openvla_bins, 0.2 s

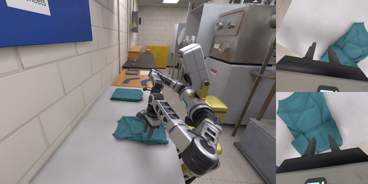R 91 128 949, -22 88 43, 33 -35 88, 41. L 50 225 681, -19 91 36, -37 -41 83, 40. Base. Camera 1501, 4 -91 -41

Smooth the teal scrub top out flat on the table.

124 130 123 132 104 118 95 122 131 122 126 149 138 92 128 128 128
